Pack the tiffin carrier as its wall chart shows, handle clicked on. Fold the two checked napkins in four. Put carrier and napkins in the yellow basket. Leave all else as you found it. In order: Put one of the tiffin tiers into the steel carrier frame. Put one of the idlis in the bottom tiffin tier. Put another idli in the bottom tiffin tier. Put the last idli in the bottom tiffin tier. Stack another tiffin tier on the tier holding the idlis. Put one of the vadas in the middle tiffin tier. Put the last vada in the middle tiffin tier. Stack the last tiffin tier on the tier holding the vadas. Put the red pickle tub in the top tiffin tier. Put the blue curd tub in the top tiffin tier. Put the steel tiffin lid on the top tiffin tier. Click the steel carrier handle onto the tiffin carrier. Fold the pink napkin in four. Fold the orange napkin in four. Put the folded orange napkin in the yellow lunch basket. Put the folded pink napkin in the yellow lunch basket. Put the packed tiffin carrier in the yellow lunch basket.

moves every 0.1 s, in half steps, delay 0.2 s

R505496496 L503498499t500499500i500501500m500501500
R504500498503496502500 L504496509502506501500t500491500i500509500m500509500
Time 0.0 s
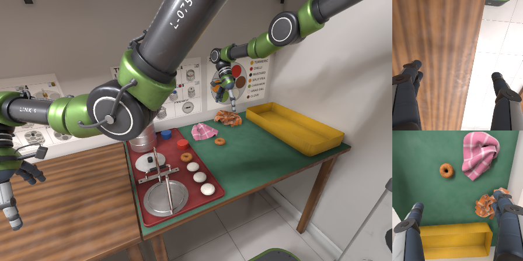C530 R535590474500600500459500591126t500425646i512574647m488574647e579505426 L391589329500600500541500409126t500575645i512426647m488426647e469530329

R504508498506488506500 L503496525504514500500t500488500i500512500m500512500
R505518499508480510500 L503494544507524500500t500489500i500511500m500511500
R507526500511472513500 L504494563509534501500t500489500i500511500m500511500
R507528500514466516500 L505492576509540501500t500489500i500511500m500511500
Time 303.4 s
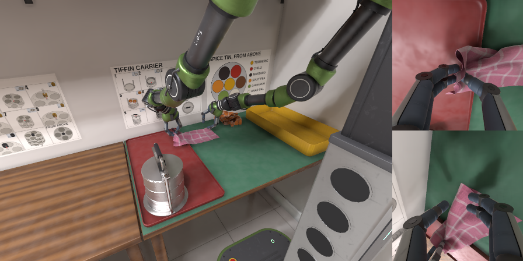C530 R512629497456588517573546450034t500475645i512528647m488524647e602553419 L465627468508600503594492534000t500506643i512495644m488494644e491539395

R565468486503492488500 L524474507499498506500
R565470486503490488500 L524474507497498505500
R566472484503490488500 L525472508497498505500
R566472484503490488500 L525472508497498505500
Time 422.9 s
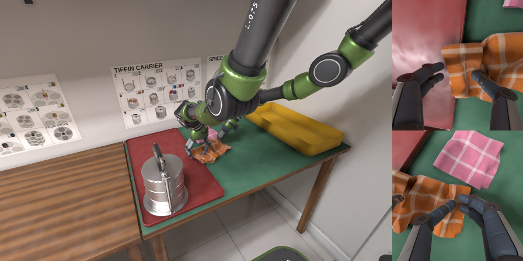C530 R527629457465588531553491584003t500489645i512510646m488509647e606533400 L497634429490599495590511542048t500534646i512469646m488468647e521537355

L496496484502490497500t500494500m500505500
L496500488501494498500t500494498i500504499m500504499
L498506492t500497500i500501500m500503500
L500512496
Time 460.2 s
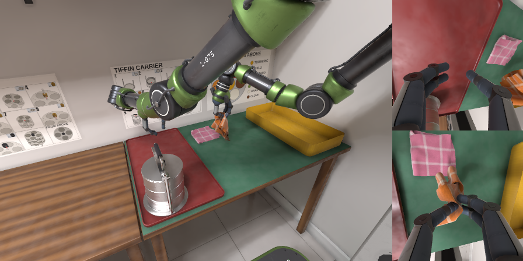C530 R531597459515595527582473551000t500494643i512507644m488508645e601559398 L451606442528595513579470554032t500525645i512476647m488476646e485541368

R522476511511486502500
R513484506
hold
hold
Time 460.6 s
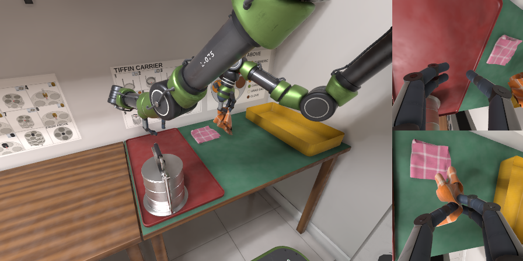C530 R535592462511593536577469556000t500494643i512507644m488508645e604561397 L451606442528595513579470554032t500525645i512476647m488476646e485541368

hold
hold
hold
hold
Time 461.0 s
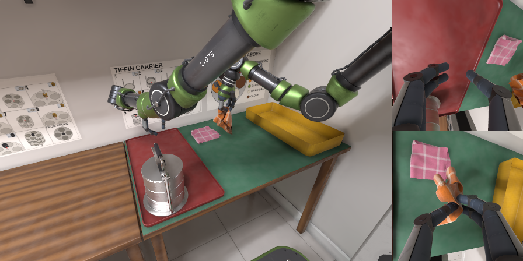C530 R535592462511593536576469557000t500494643i512507644m488508645e604561397 L451606442528595513579470554032t500525645i512476647m488476646e485541368

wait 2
R504500500503494499500 L513494501498496496500t500509500i500491500m500492500
R509500501505488496500 L525492506494490491500t500517500i500483500m500483500
R515500502509482494500 L539488512488484485500t500518500i500482500m500482500
R520498503510478492500 L549486516485480482500
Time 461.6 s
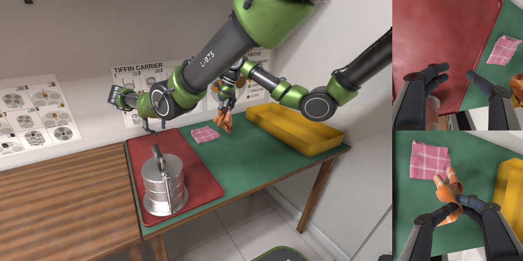C530 R535592462511593536576469557000t500494643i512507644m488508645e604561396 L451606442528595513578470554035t500526646i512475647m488475646e485541368

R521500504512474491500 L554484519482478480500m500494500
R522500502511472490500 L556484520483476478500
R521500504513472489500 L556486520483476478500
R521498504512474488500 L557486518483476478500
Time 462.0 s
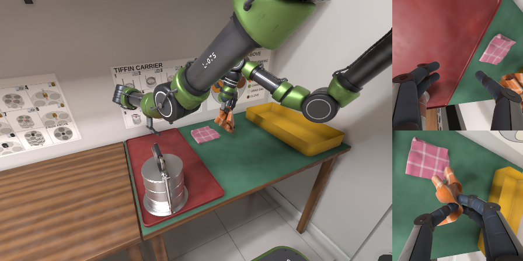C530 R537592463510590542567463564000t500494643i512507644m488508645e605562395 L458604444536593509569467564069t500543646i512458647m488458647e487542369

R521500504512474488500 L555486517483476478500
R522498502511474490500 L556484520483476478500
R522498502512472491500 L556486520483476478500
R524498503512472491500 L556486520483476478500
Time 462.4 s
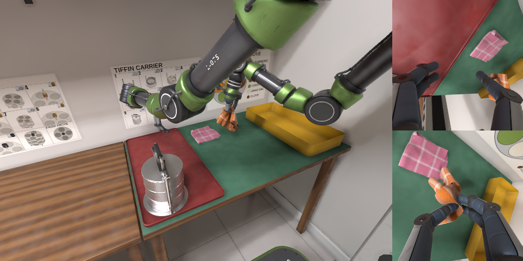C530 R540592464508586550554454570000t500494643i512507644m488508645e607563394 L467602448547588505555467576070t500544646i512457647m488457647e491544369

R523500505513474489500 L557488518483476478500
R523500505512474488500 L554488519483476478500
R521500504512474488500 L554490519483476478500
R521500504511474490500 L556492520483478478500
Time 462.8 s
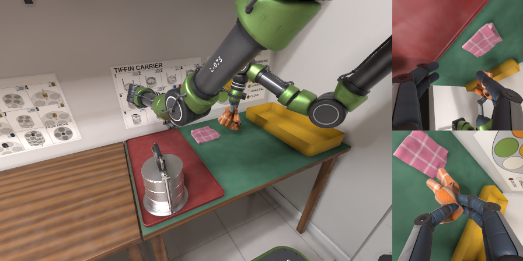C530 R544592465504582557540447574000t500494643i512507644m488508645e610565391 L476600451557582503540469586070t500544646i512457647m488457647e494546370

R522500502512474491500 L563492524483478478500
R523498505512472491500 L567494529483476478500
R524498503513472489500 L573496530483476478500
R523500505512472488500 L576498533483476478500
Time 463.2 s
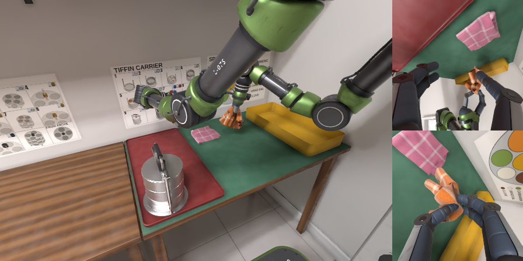C530 R547592466500578562525440576000t500494643i512507644m488508645e612566389 L485598455566575504524474593070t500544646i512457647m488457647e498549370

R523500505512474488500 L577500535483476478500
R521500504511474490500 L579502536483476478500
R521500504512474491500 L579504536483476478500
R521498504512474491500m500488495 L576504537483476478500
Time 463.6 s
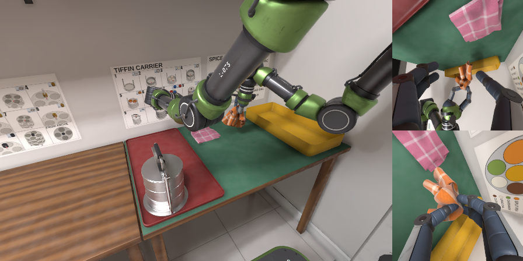C530 R550592467494574567509433574000t500494643i512507644m488508645e615568387 L497598461575566506508482598070t500544646i512457647m488457647e503552369

R524498503513474489500 L577506535483476478500
R522500502512474488500 L575504534485476479500
R520500503510478492500 L562504529487480483500
R515500502507484493500 L548502522489486487500
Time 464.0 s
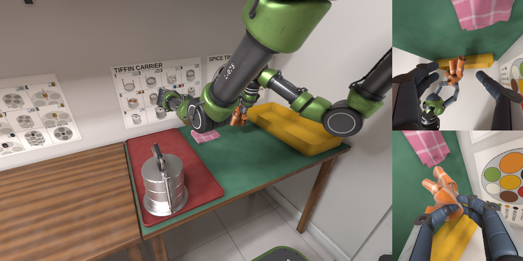C530 R553592468487569571495428569000t500494643i512507644m488508645e619569384 L510599467582557511493492599070t500544646i512457647m488457647e509554370

L528502512
R503498499503496499500 L514500504498496496500
R501498498
hold
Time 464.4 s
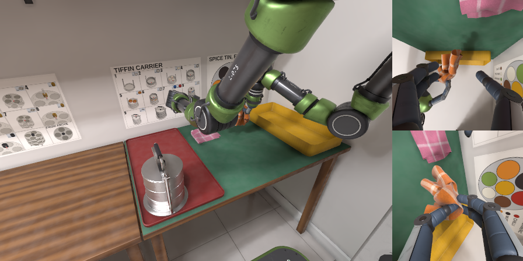C530 R556592468483567572484426565000t500494643i512507644m488508645e621570382 L519599472585551515484499599070t500544646i512457647m488457647e513555370

R501498498500500500500
hold
hold
hold
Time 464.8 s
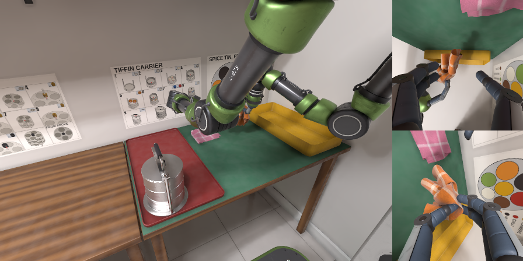C530 R556592468482567572484425565000t500494643i512507644m488508645e621570382 L519600472585550515483500598070t500544646i512457647m488457647e513555370

hold
L509500496500500504500t500505500i500495500m500495500
L519502495499502506500
L533504492499504509500
L540506492498504511500
L546508490498504511500
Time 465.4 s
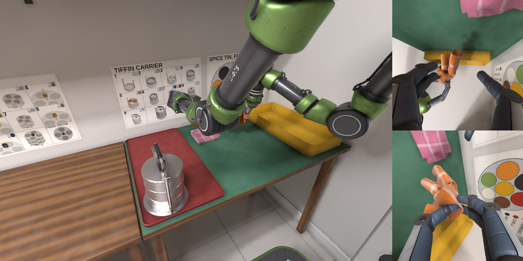C530 R555592468482567572484425565000t500494643i512507644m488508645e621570382 L520600472584551515483500599076t500547646i512454647m488454647e514556369

L546508490497504512500
L548508490497506512500
L548508490499506513500
L547510491499506513500
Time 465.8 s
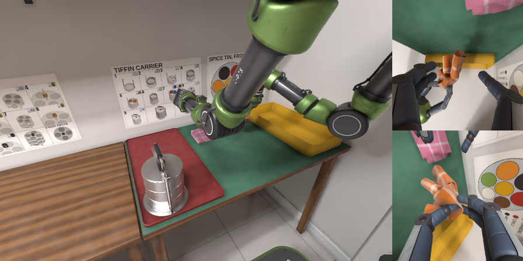C530 R556592468482567572484425565000t500494643i512507644m488508645e621570382 L527601470581557512485500599079t500549646i512453647m488453647e518558367

L546512493500504512500
L545516495499504509500
L543518496
L542522497
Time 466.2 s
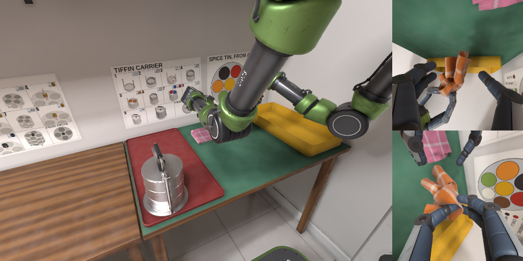C530 R556592468482567572484425565000t500494643i512507644m488508645e621570382 L534603469577563509488500599079t500549646i512453647m488453647e522560365

L539526498
L538528500
L537526501
L529522502
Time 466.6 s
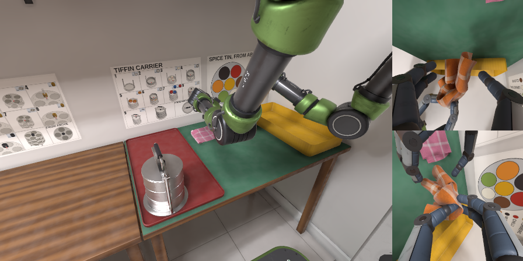C530 R556592468482567572484425565000t500494643i512507644m488508645e621570382 L541607469576564508490500599079t500549646i512453647m488453647e525561364

L523516500
hold
hold
L503500499
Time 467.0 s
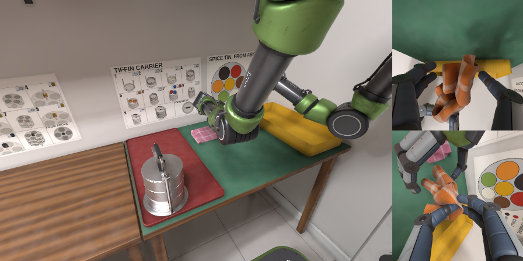C530 R556592468482567572484425565000t500494643i512507644m488508645e621570382 L546611469576564508490500599079t500549646i512453647m488453647e527562364

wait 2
L501498498
L499498497t500495500i500505500m500505500
L495500497
L493502496t500495500i500505500m500505500
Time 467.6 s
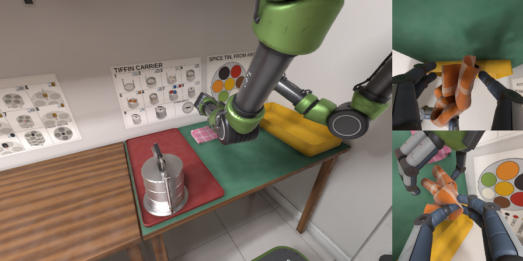C530 R556592468482567572484425565000t500494643i512507644m488508645e621570382 L547612470576564508490500599079t500549646i512453647m488453647e527562364

Lt500495500i500505500m500505500
Lt500495500i500505500m500505500
Lt500495500i500505500m500505500
Lt500495500i500505500m500505500
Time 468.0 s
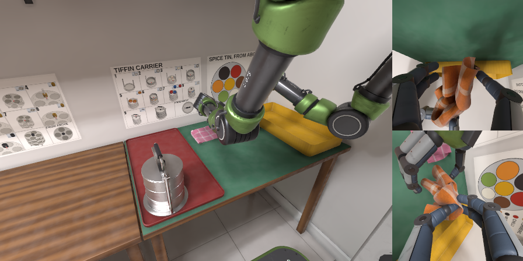C530 R556592468482567572484425565000t500494643i512507644m488508645e621570382 L546612469576564508489500599068t500543646i512458647m488458647e527562364

Lt500495500i500505500m500505500
Lt500495500i500505500m500505500
Lt500495500i500505500m500505500
Lt500495500i500505500m500505500
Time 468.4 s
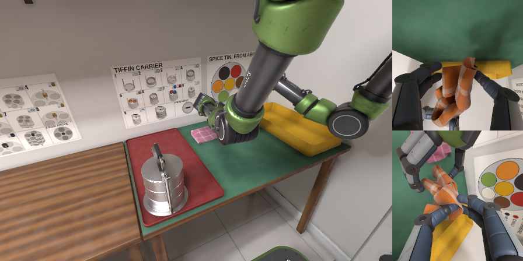C530 R556592468482567572484425565000t500494643i512507644m488508645e621570382 L546612469576564508489500599057t500537646i512463647m488464647e527562364

Lt500495500i500505500m500505500
Lt500495500i500505500m500505500
L499498497t500495500i500505500m500505500
Lt500495500i500505500m500505500
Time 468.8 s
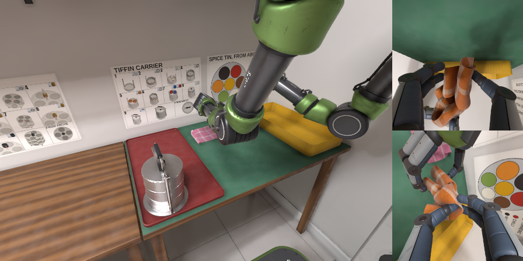C530 R556592468482567572484425565000t500494643i512507644m488508645e621570382 L546612469576564508489500599046t500531646i512469647m488469647e527562364

Lt500495500i500505500m500505500
Lt500495500i500505500m500505500
Lt500495500i500505500m500505500
Lt500495500i500505500m500505500
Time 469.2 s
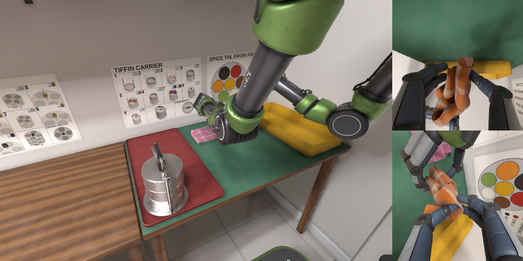C530 R556592468482567572484425565000t500494643i512507644m488508645e621570382 L546612469576564508489500599034t500526646i512475647m488475647e526562364

Lt500495500i500505500m500505500
Lt500495500i500505500m500505500
Lt500495500i500505500m500505500
Lt500495500i500505500m500505500
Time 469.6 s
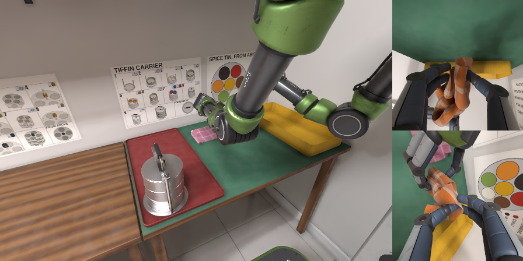C530 R556592468482567572484425565000t500494643i512507644m488508645e621570382 L546612469576564508489500599022t500520646i512480647m488480647e526562364

Lt500495500i500505500m500505500
Lt500495500i500505500m500505500
Lt500495500i500505500m500505500
Lt500495500i500506500m500506500
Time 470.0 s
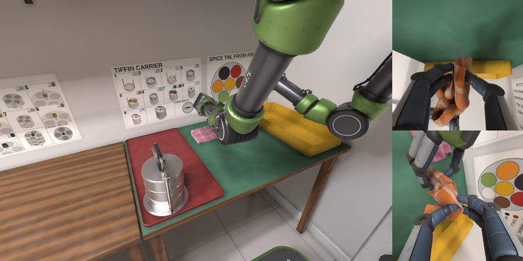C530 R556592468482567572484425565000t500494643i512507644m488508645e621570382 L546612469576564508489500599011t500514646i512486647m488486647e527562364

Lt500494500i500506500m500506500
Lt500494500i500506500m500506500
Lt500493499i500507499m500507499
Lt500498499i500508499m500508499
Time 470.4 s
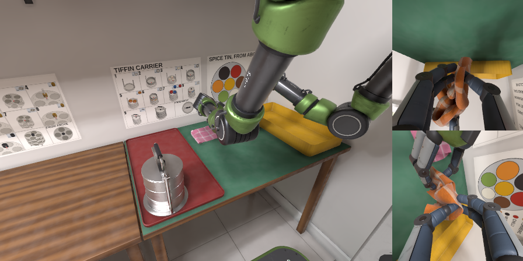C530 R556592468482567572484425565000t500494643i512507644m488508645e621570382 L546612469576564508489500599001t500509646i512491647m488491647e526562364

Lt500494498i500505498m500505498
Lt500488495i500509496m500509496
Lt500482492i500512494m500512494
Lt500481491i500514493m500514493
hold
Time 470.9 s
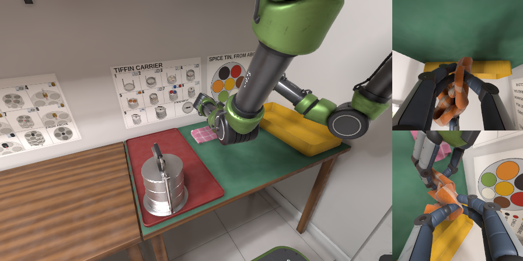C530 R556592468482567572484425565000t500494643i512507644m488508645e621570382 L546612469576564508489500599000t500509647i512492648m488493648e526562364

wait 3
L501500498
L502502501500500496500
L503506502502498489500
L503508502502498485500
L505510503502498482500
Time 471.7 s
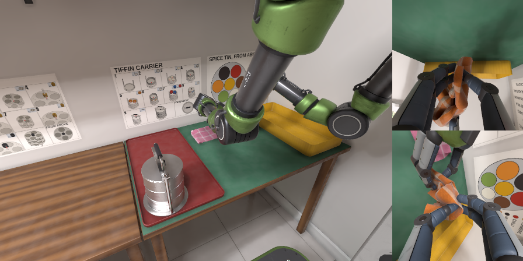C530 R556592468482567572484425565000t500494643i512507644m488508645e621570382 L546613469577563508490500599000t500509647i512492648m488493648e526561364

L505510503503498480500
L505510503503498480500
L505512503503496480500
L505510503503496480500
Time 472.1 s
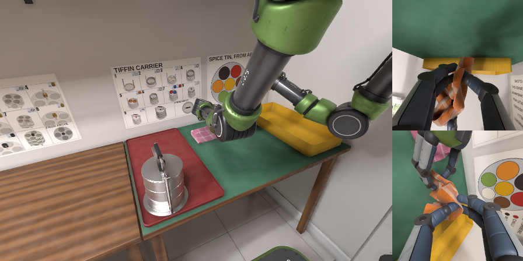C530 R556592468482567572484425565000t500494643i512507644m488508645e621570382 L547614470583555510488500599000t500509647i512492648m488493648e525560366

L505512503503498480500
L504510505503498483500
L503508502503498488500
hold
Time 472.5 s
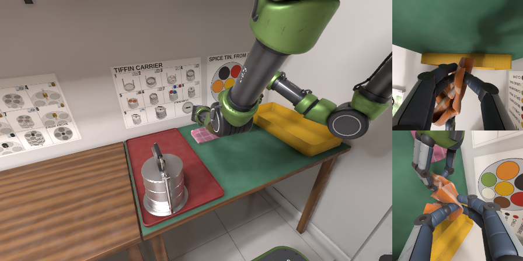C530 R556592468482567572484426565000t500494643i512507644m488508645e621570382 L548616471588545512487500599000t500509647i512492648m488493648e523558370

hold
hold
hold
hold
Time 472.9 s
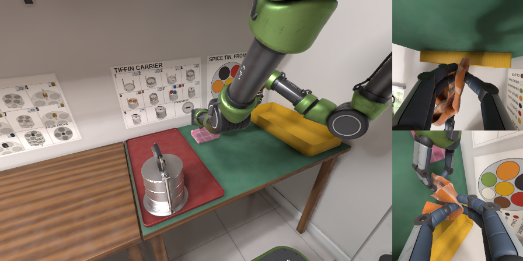C530 R556592469482567572484426565000t500494643i512507644m488508645e621570382 L548617472590541513486499599000t500509647i512492648m488493648e522556372

hold
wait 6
R502498497500500504500
R504496498497500512500
R504496498497500517500
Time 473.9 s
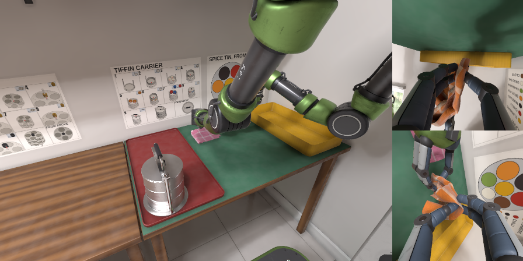C530 R556592469482567572484426565000t500494643i512507644m488508645e621570382 L548617472590541513486499599000t500509647i512492648m488493648e522556372

R504496498496498521500
R504498498496498521500
R503496499495500523500
R502496497495500523500
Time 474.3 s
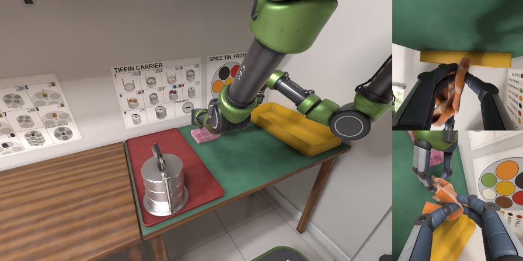C530 R556592468477566571490426566000t500494643i512507644m488508645e623570381 L548617472590541513486499599000t500509647i512492648m488493648e522556372

R502496497496500521500
R502496497496500521500
R504494498496500521500
R504496498497500517500
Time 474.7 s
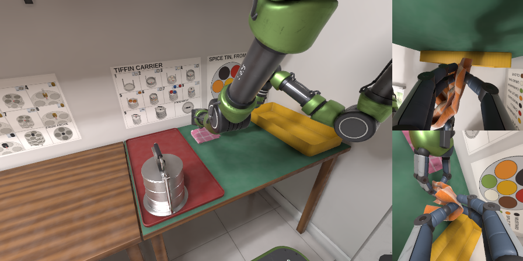C530 R556592468469565569499427568000t500494643i512506644m488508645e626571380 L548617472590541513486499599000t500509647i512492648m488493648e522556372

hold
hold
hold
hold
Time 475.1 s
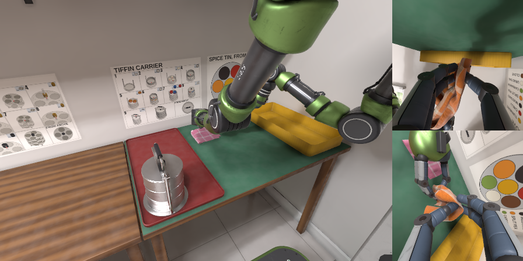C530 R556592468463563568506428569000t500494643i512507645m488508645e628572378 L548617472590541513486499599000t500509647i512492648m488493648e522556372

hold
L501496498
L501494498t500488493i500509495m500509495
Lt500504497i500495498m500494498
L502496497t500519499i500481499m500480499
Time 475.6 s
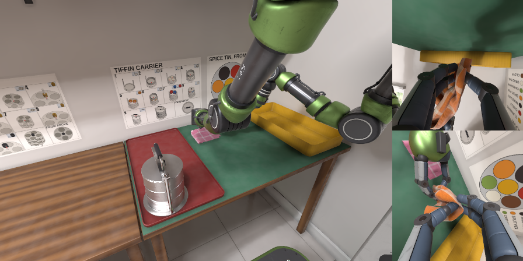C530 R556592468462563568506428569000t500494643i512507645m488508645e629572378 L548617472590541513486499599000t500508647i512492648m488493648e522556372

Lt500523500i500478500m500477500
Lt500520500i500481500m500481500
Lt500510500i500491500m500491500
Lt500503500
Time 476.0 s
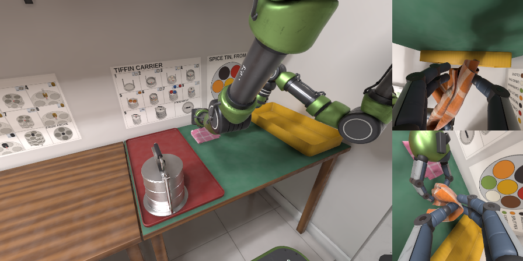C530 R556591468462563568506428569000t500494643i512507645m488508645e629572378 L548616472590541513486499599034t500526646i512475647m488475647e523557372

Li500499500
hold
hold
hold
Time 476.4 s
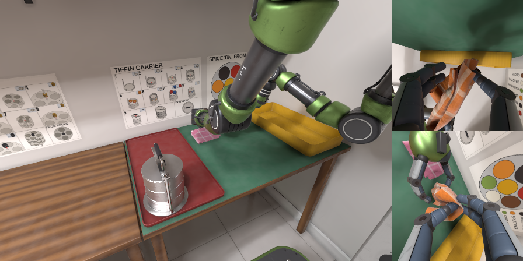C530 R556592468462563568506428569000t500494643i512507645m488508645e629572378 L548616472590541513486499599045t500532646i512470647m488470647e523557371

hold
hold
hold
hold
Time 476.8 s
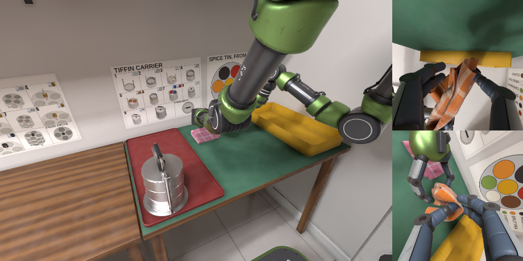C530 R556592468462563568506428569000t500494643i512507645m488508645e629572378 L548616472590541513486499599045t500532646i512470647m488470647e523557371

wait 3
L486494496
L469492493
L450486490
L436484486
L428480484501500503500
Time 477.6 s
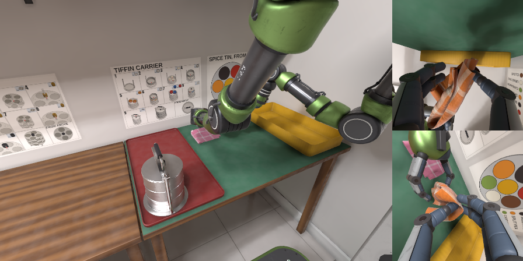C530 R556592468462563568506428569000t500494643i512507645m488508645e629572378 L546616471590541513486499599045t500532646i512470647m488470647e522556371

L426478483503502507500
L428476484504502509500
L428474484505502510500
L428474484507502511500
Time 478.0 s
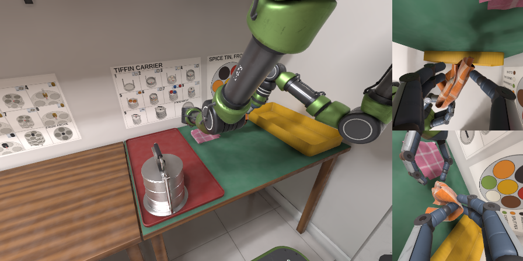C530 R556592468462563568506428569000t500494643i512507645m488508645e629572378 L535613469590542513486499599045t500532646i512470647m488470647e517556370

L431474483507502511500
L441478485505502510500
L458484488505502508500
L476488493
